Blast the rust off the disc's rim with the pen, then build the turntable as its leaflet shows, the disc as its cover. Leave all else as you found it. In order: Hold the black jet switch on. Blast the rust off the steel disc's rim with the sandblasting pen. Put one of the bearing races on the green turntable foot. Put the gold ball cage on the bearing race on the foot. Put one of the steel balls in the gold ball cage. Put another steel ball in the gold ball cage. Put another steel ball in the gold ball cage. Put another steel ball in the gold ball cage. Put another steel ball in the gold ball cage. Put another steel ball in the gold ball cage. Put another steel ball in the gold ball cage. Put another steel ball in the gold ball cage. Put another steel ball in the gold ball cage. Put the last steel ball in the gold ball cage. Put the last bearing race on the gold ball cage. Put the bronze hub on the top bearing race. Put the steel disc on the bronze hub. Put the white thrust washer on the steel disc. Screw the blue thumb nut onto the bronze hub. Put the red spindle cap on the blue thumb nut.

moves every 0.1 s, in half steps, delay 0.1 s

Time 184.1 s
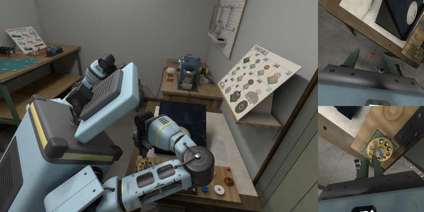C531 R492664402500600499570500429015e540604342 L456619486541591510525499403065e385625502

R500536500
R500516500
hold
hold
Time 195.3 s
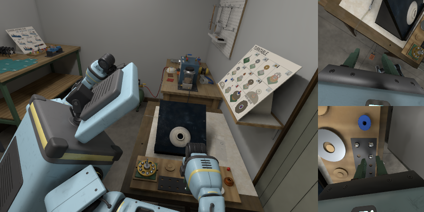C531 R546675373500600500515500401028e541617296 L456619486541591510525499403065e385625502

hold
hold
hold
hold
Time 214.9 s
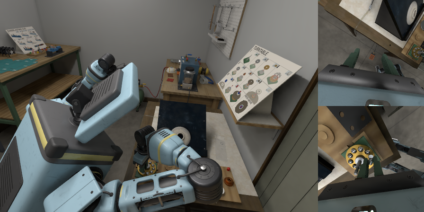C531 R494671388500600500454500411015e542603328 L456619486541590510525499403065e385625502

hold
hold
hold
hold
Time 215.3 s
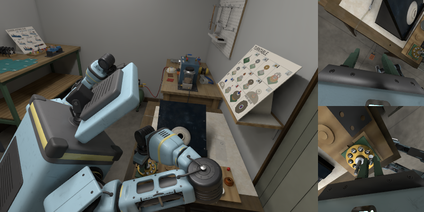C531 R494671388500600500454500411015e542603328 L456619486541590510525499403065e385625502

R500510500
R498518500498502500500
R498522500
R500518500500500500504
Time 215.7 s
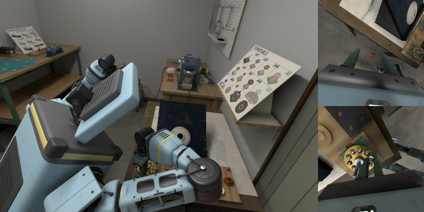C531 R494673388500600500454499411015e542604329 L456619486541590510525499403065e385625502

R500512500
hold
hold
R500498500
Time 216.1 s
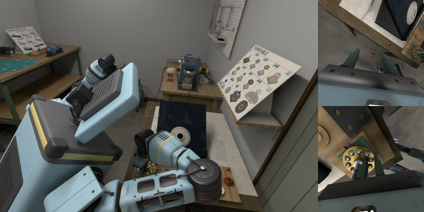C531 R494676388500600499454499411019e542605330 L456619486541590510525499403065e385625502

R500484500
R500464500
R500436500
R504416503500500500505
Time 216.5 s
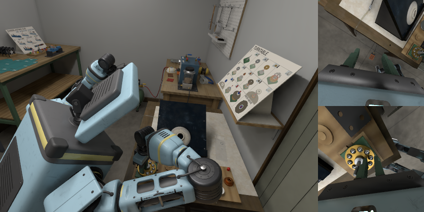C531 R494671388500600500454499411019e542604329 L456619486541590510525499403065e385625502

R512420504500494500500e489464480
R524438505500486500511e490474481
R541466510500474500500
R555490513500466500511
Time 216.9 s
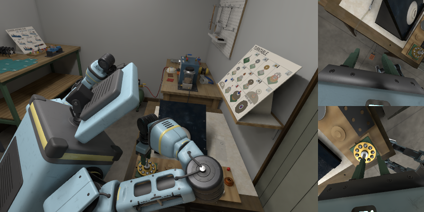C531 R497656389500600500458500409035e540597325 L456619486541590510525499403065e385625502

R561502514500464500500
R563502514500464500511
R561502512500462500500
R561500512500462500511
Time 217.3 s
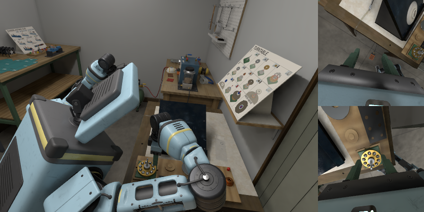C531 R511655392499600500486500401057e541601322 L456619486541590510525499403065e385625502

R561500514500462498500
R561502514500464498511e502508498
R561502514500464500500
R561500514500462500511
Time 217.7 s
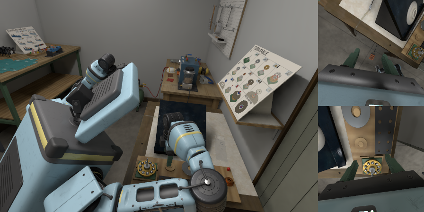C531 R524655395500600499514499401079e543605320 L456619486541590510525499403065e385625502

R561500514500462500500
R561502512500462500511
R561502512500462500500
R563510514500464498507
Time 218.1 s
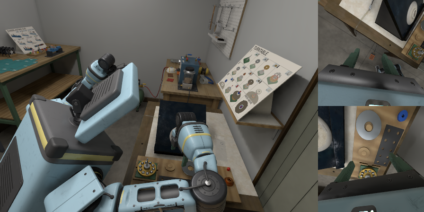C531 R537655398499600499541500409101e543607321 L456619486541590510525499403065e385625502

R565534515500470498500e504518515
R567558515500476500500e504524513
R557570512e506530515
R541570510500496498500e505532511
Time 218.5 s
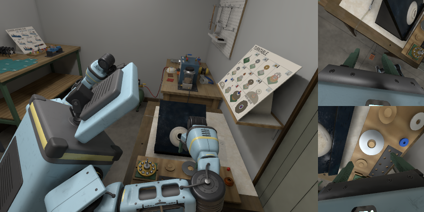C531 R551664401499600499559500419108e544611324 L456619486541591510525499403065e385625502

R526550505
R514530504
R506514501
hold
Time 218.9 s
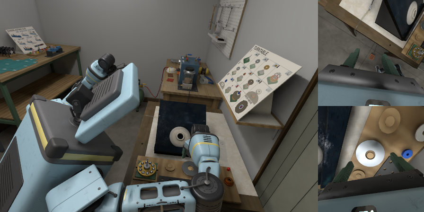C531 R556673402500600499559499420108e545617326 L456619486541590510525499403065e385625502

hold
hold
hold
hold
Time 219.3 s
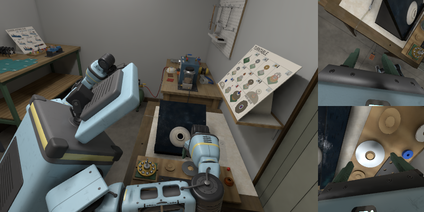C531 R556674402500600499559499420108e545617326 L456619486541590510525499403065e385625502

hold
hold
hold
hold
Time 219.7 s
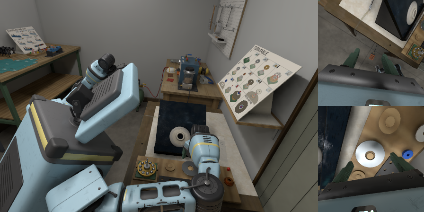C531 R556673402500600499559499419108e545617326 L456619486541590510525499403065e385625502

hold
hold
hold
hold
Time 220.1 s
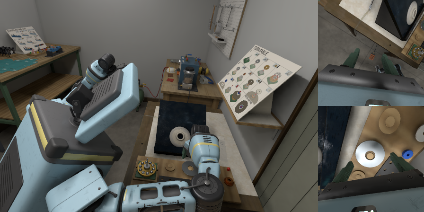C531 R556673402500600499559499419108e545617326 L456619486541590510525499403065e385625502

hold
hold
hold
hold
